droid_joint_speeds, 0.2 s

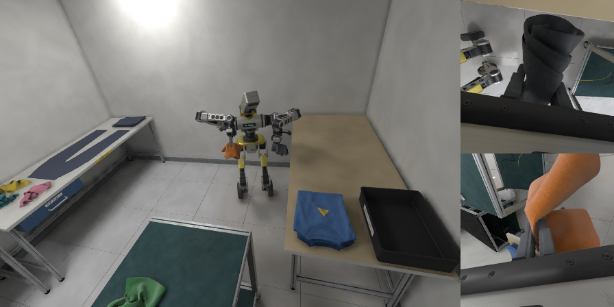R joints 138 41 -110 115 -89 79 -13, 466 -159 1067, 61 -6 -79, -79 9 -61, 8. L joints 121 33 -107 76 -67 94 110, 514 195 1017, 5 -1 -100, 94 -35 5, 35. Torso joints 299. Base. Camera 1910 -15 1913, -84 -9 -54, -3 99 -13

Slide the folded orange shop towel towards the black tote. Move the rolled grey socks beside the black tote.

[0.00, 0.00, 0.00, 0.00, 0.00, 0.00, 0.00, 0.95, 0.00, 0.00, 0.00, -0.01, 0.00, 0.00, 0.00, 0.68, 0.000, 0.265, 0.000, 0.00]
